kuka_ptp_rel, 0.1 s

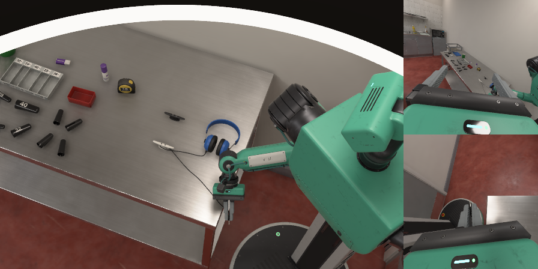R joints -36 -9 27 114 -125 80 -84, 235 -246 24, 35 61 -71, 76 -63 -16, 7. L joints 65 37 -44 101 126 -56 138, 579 37 633, -5 -99 -13, -100 5 2, 110. Torso joints 889. Camera 733 225 1750, -30 -41 -86, -83 55 3

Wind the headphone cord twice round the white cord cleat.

R: PTP_REL {A1 2.42, A2 -0.31, A3 0.32, A4 -0.30, A5 -1.26, A6 -1.13, A7 2.11}
R: GRIP(0.0)
L: PTP_REL {A1 0.06, A2 0.02, A3 -0.01, A4 0.12, A5 -0.03, A6 0.06, A7 0.12}
